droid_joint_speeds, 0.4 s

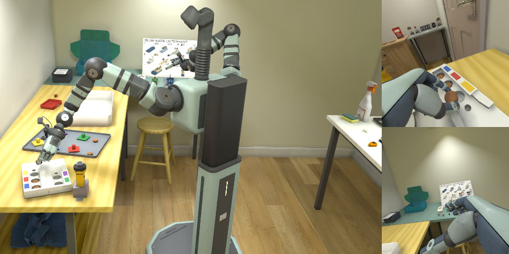R joints 152 32 40 140 68 49 84, 521 -206 312, 80 42 -42, 54 -82 20, 81, tips 13 -10 103, 18 89 104, 3 90 105, -11 90 102. L joints 134 41 -20 96 56 -2 104, 298 663 74, 25 48 -84, 89 -46 -1, 12, tips 13 -20 104, 14 -53 105, 6 -38 53, -8 -35 47. Torso joints 686. Base. Camera -1135 1197 911, 65 -63 -41, -67 -74 7

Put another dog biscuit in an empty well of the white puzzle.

[0.00, 0.01, 0.00, 0.00, 0.00, 0.00, -0.01, 0.00, 0.000, 0.000, 0.000, 0.000, 0.000, 0.000, 0.000, 0.000, 0.000, 0.000, 0.000, 0.000, -0.09, 0.10, -0.05, -0.19, -0.10, -0.01, -0.11, 1.00, 0.005, -0.001, 0.000, 0.000, 0.000, 0.000, 0.000, 0.000, 0.000, 0.000, -0.003, -0.003, 0.000, 0.000, 0.000, 0.000]
